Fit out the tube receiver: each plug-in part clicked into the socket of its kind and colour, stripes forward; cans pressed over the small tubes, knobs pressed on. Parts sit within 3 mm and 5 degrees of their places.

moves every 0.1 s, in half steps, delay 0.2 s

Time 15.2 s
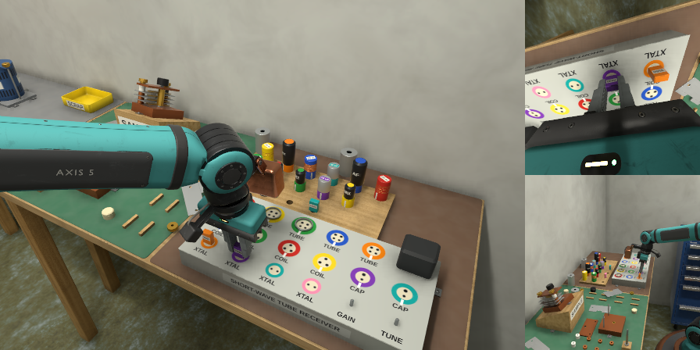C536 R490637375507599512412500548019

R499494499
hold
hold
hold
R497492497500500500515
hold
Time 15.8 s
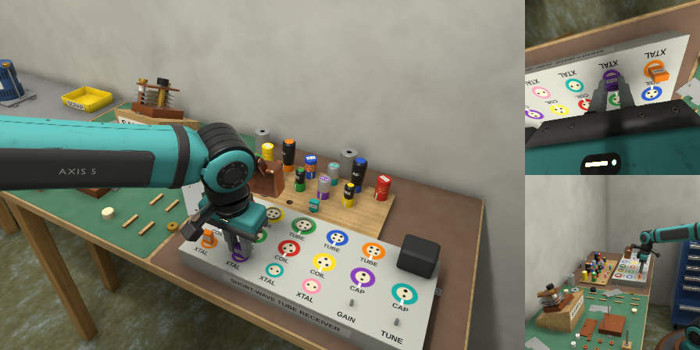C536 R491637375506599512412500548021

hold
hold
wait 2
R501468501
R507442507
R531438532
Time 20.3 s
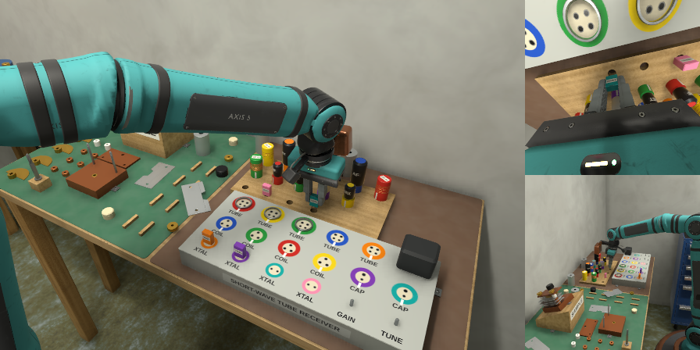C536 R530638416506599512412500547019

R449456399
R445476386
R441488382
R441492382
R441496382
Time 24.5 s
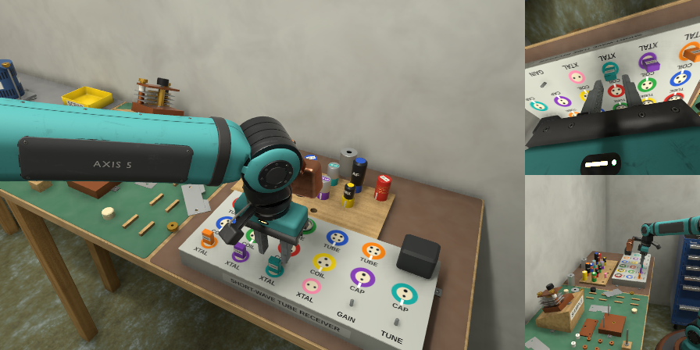C536 R506628370507599513413500549034

R489506644507498496500
R489508644510500496500
R489510644510500496500
R491510646510500496500
R492512644509498497500
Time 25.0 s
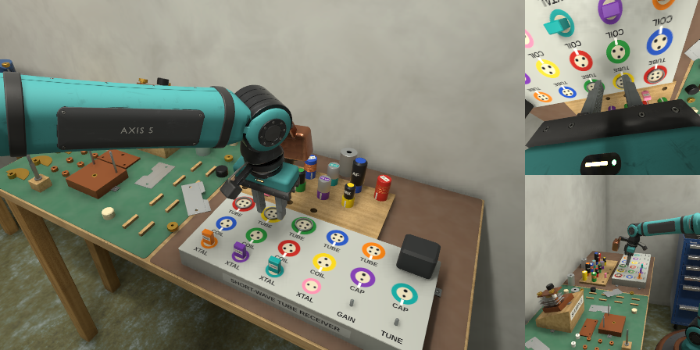C536 R505629402510598517412500548034

R491516640509498497500
R492524619509500497500
R493530593
R495528558504500499500
R497522528
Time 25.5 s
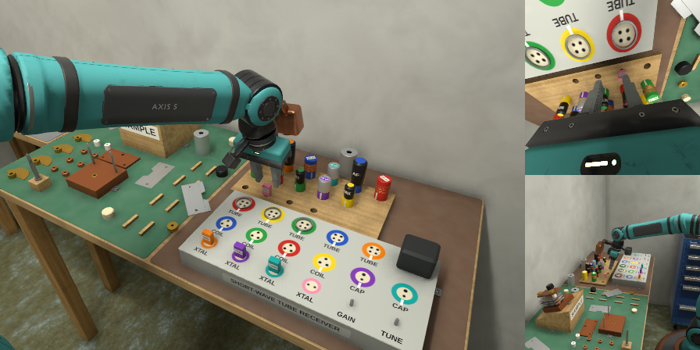C536 R504633426512597521412500548034

R500514508
R499506501501500499500
hold
hold
hold
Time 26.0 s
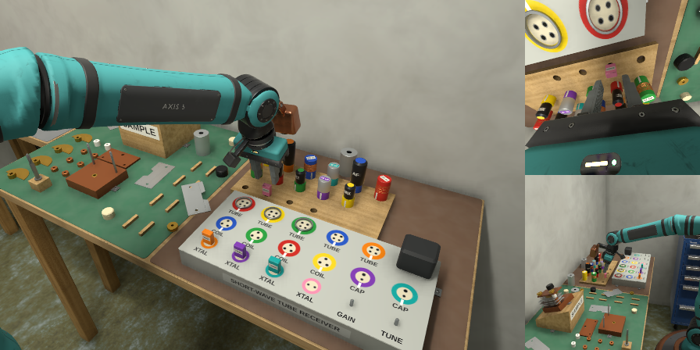C536 R504637432512597523412500548034

hold
R499516499
R500534500
R500544500
R500542500
R499526499
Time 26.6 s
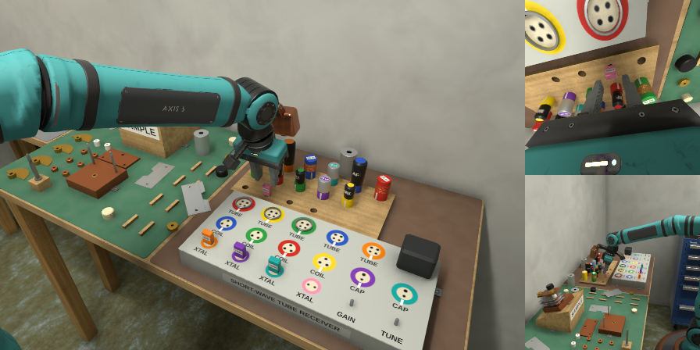C536 R504640432512597523412500548034

hold
hold
hold
R499498499500500500465
hold
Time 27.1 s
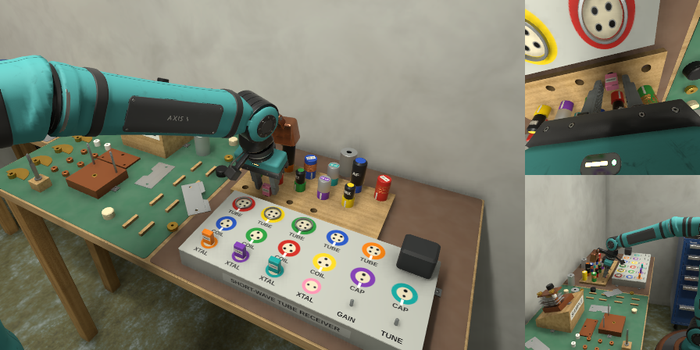C536 R504645432512597523412500548034

hold
hold
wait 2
R499460499
R500424492
R508404462
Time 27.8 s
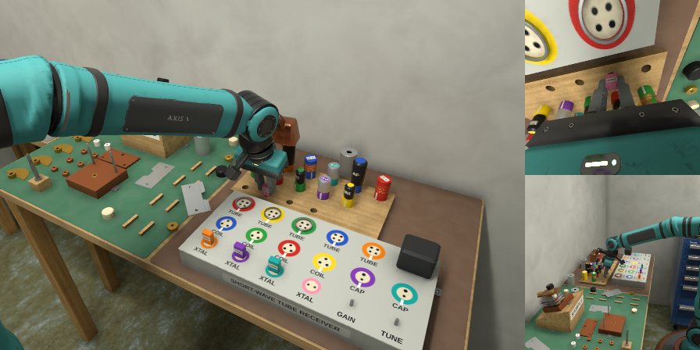C536 R504644432512597523412500548019

R518412427
R529440392
R533464370
R535482361
R536490356
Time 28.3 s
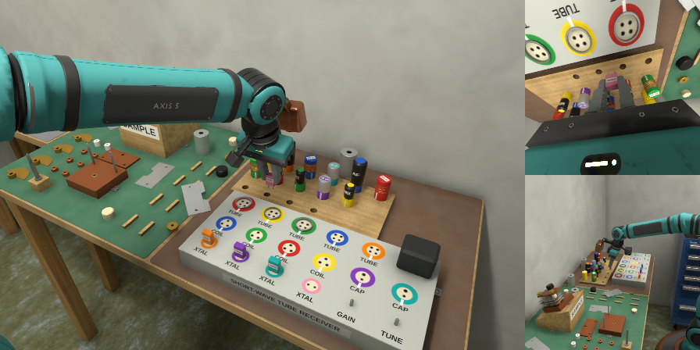C536 R508629417512596523412500548019

R536494356
R538496355
R536496356
R536496353
R535498355
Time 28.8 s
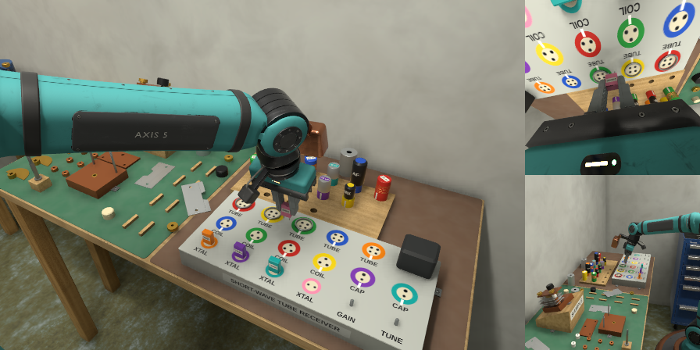C536 R515627388512596524412499548019

R536504359
R532514377
R524522401
R515526438
R506522469
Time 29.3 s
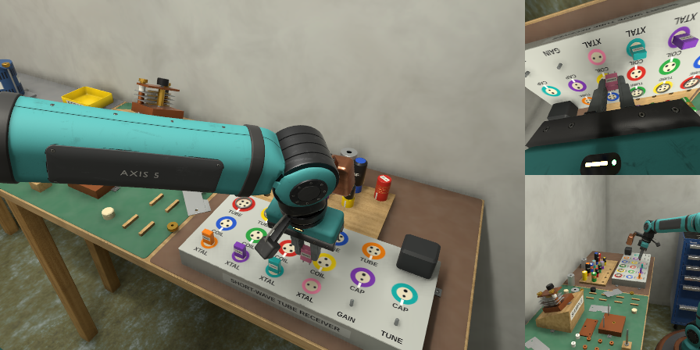C536 R522629362512596524412499548019

R502514490
hold
hold
hold
R497504500500502500500
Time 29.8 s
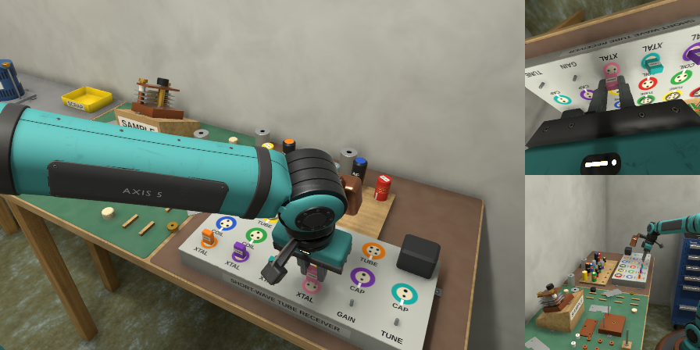C536 R523632358512597523412500548019

R497510500
R497516500
R497522500
R497532500
R499542499
R499538499
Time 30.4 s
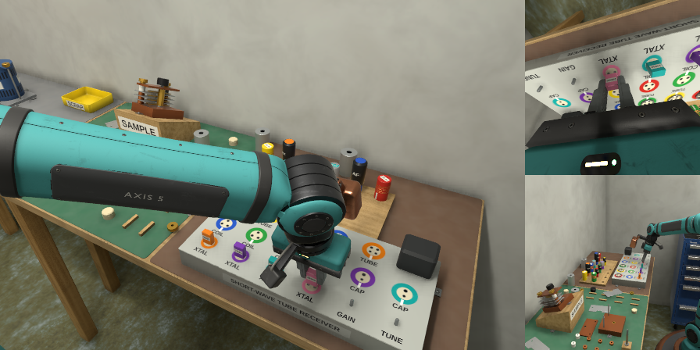C536 R523635358513596523412500548019

R499526499
R499510499
R499496499
R499494499
hold
hold
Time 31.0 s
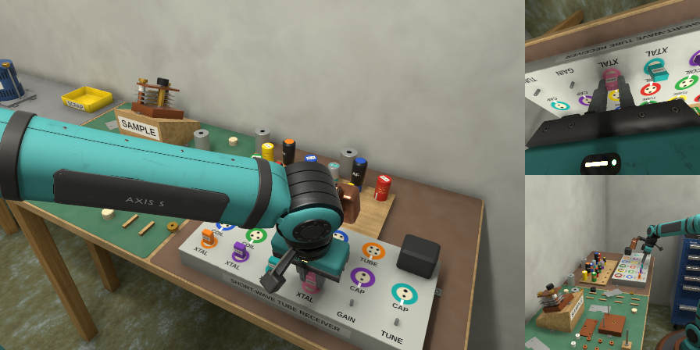C536 R523637358512597523412500548019

hold
R497494497499500499526
hold
hold
hold
hold
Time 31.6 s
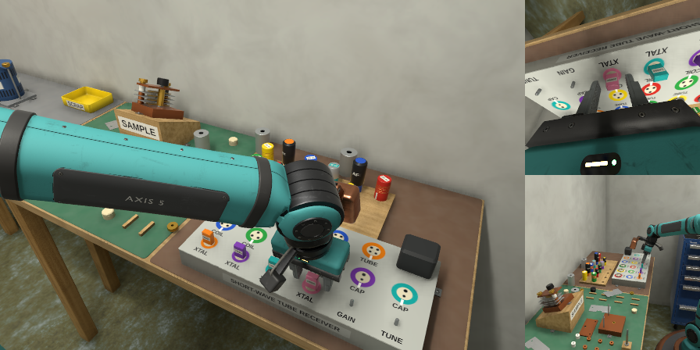C536 R523636358513597522412500548045

hold
R499466504500498500500
R500438514499494501500
R502430548496486501500
R504446585493480501500
R508472615490476501500
R509486627490474501500
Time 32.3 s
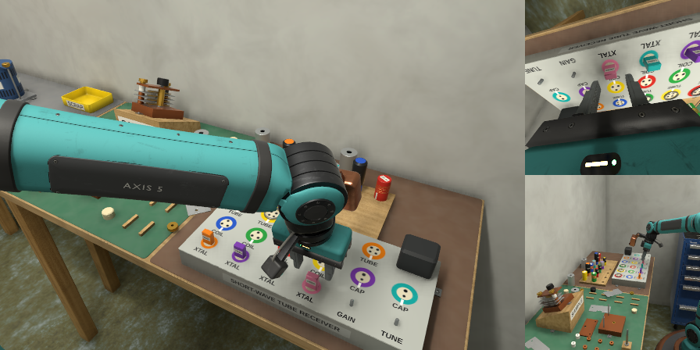C536 R523628362511597522410501544045

R508492632490472501500
R508496632490472501500
R508496632490472501500
R508498632491472503500
R509498630491472503500
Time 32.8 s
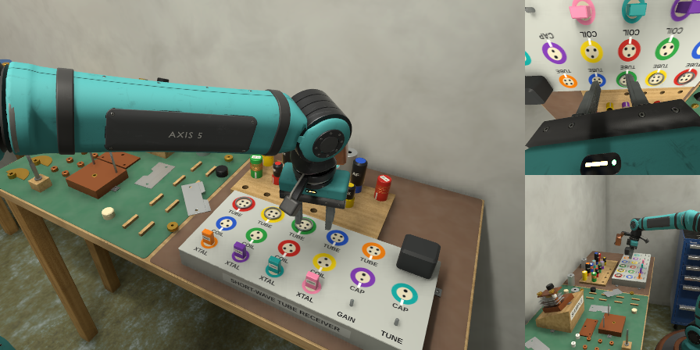C536 R526626388507599515404503527045

R509498630491472503500
R511496632490472501500
R509496630490472501500
R511498632490472501500
R509498630491472503500
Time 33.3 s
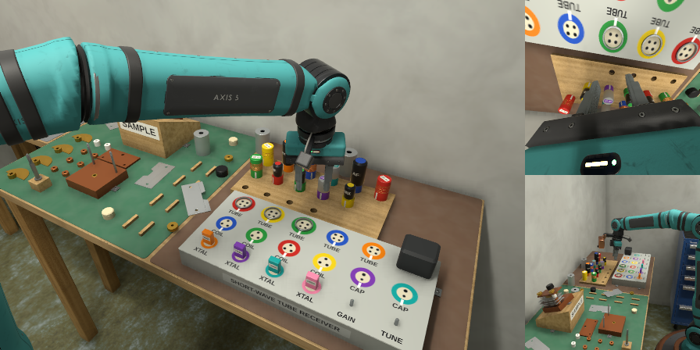C536 R528626415503600509400502507045

R509502630491472503500
R508506626491472503500
R507514608493476501500
R506522584494482500500
R503524550
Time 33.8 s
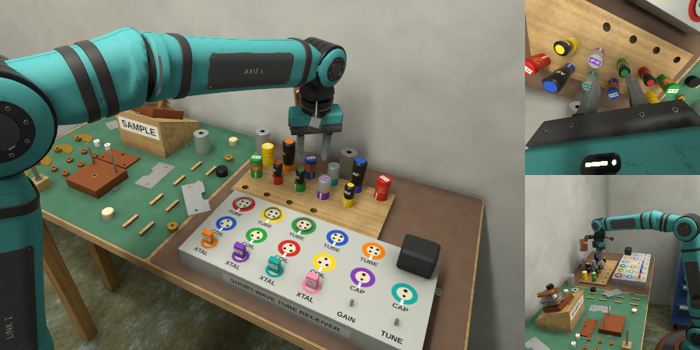C536 R531626441500600502401500486045

R501520524
hold
hold
hold
hold
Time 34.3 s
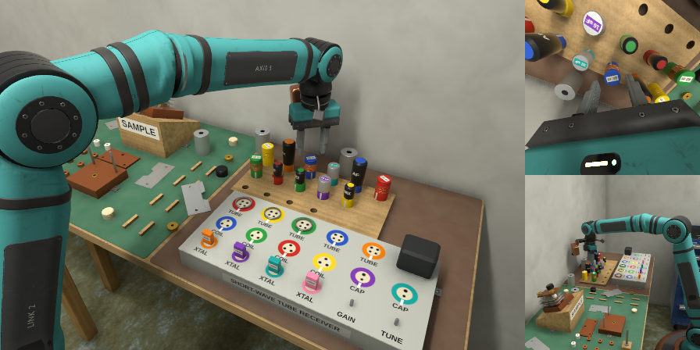C536 R531631450500600500402500480045

R499524499
R500548500
R500562500
R500556500
R499536499
R499518499
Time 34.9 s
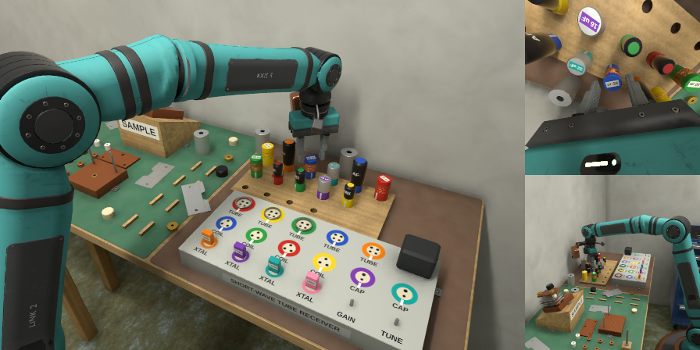C536 R532638450500600500402500481045

hold
hold
hold
R499498499500500500460
R499498499500500500460
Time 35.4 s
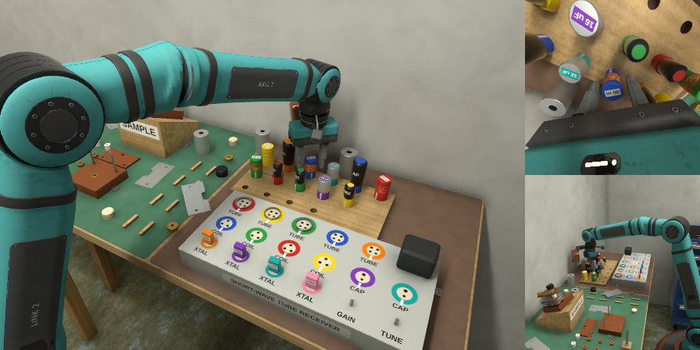C536 R532642450500600500402500481045

R499498499500500500465
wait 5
R499460499500504500500
R496422496500510500500
R485388484500518500500
R467382466500526500500
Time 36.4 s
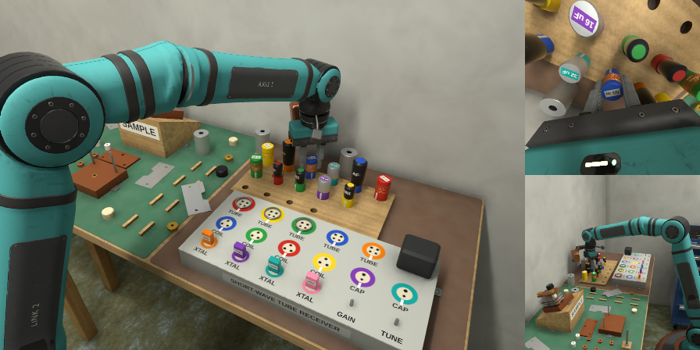C536 R532640450500600500402500482030

R442408440500532500500
R419442417500534500500
R404474401500536500500
R398494392500536500500
R397504391500536500500
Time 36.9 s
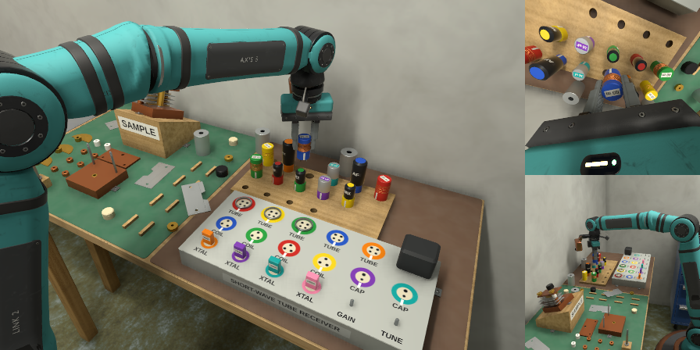C536 R522621440500600500400500501030

R397506391500534500500
R396506392500534500500
R394506391500534500500
R397510391500534500500
R400514394499534501500
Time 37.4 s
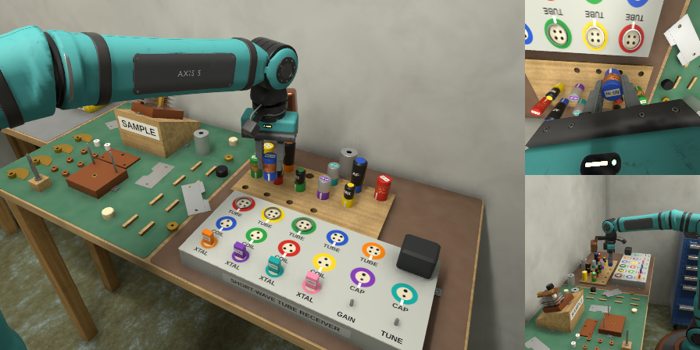C536 R501622418500600500403500526030

R414522408499530501500
R430530428499524501500
R457530455
R478524477
R492512491500502500500
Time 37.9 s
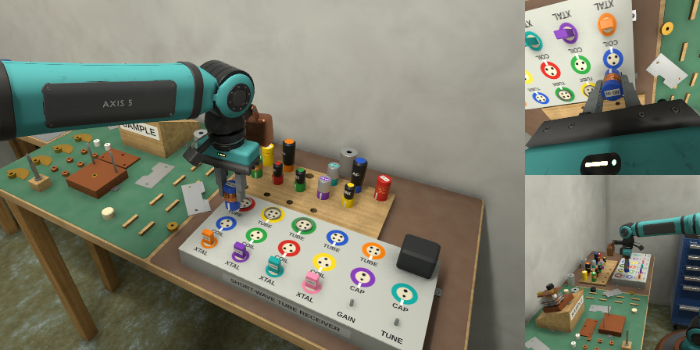C536 R483627399500600500411500546030

hold
R499500499
hold
hold
hold
R499502499
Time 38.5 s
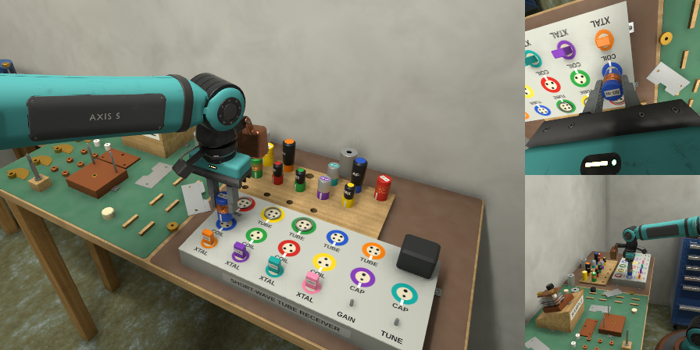C536 R482629398500600500412500548030

R497508497
R497516497
R499524499
R499536499
R499546499
R499544499499500501500
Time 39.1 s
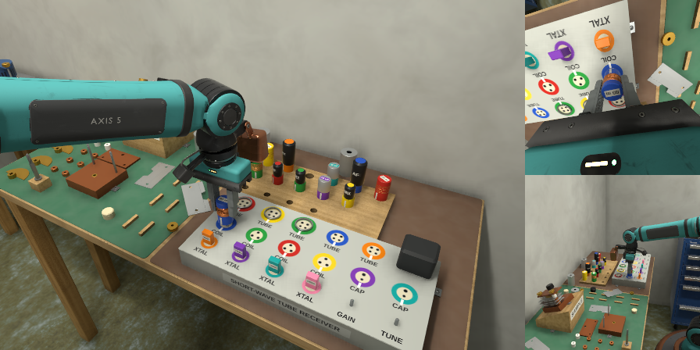C536 R482632398501600500412500548030

R499534499
R499514499
R499498499
R499494499
hold
hold
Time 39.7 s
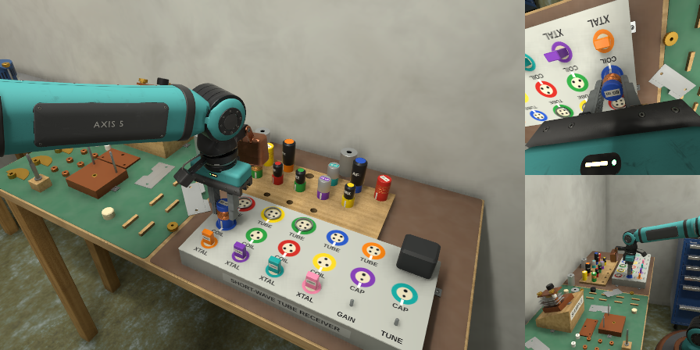C536 R482634398500600500412500548030

hold
R497494497500500500515
hold
hold
hold
hold
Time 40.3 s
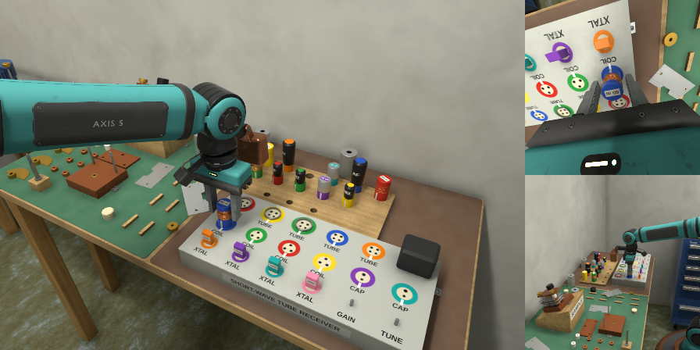C536 R481633397500600500412500548045

hold
R500464500500498500500
R500434506500494500500
R507416530500488500500
R516426560500484500500
R525454592500480500500
R531482612500478500500
